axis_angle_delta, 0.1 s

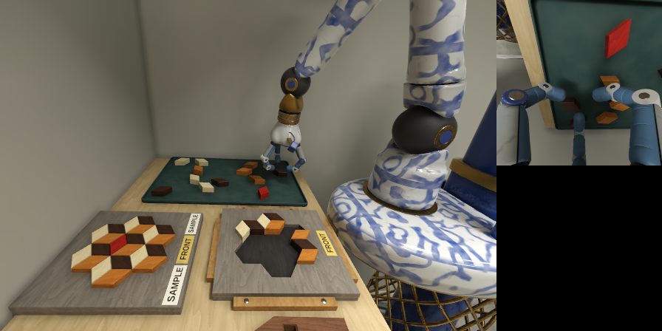R 333 -156 58, 4 -12 -99, 88 -46 9, 43, tips 0 -30 133, 26 15 133, -25 14 133. Base. Camera 462 467 338, -5 -91 -41, -100 3 5

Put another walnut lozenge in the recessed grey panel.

position: -0.6 -4.0 -0.7; rotation: 0.01 0.09 1.00 15.6; gripper: 4.2; thumb: 0.0 0.0 0.0; index: 0.0 0.1 0.0; middle: 0.0 0.0 0.0
base: 0.0 0.0 0.0
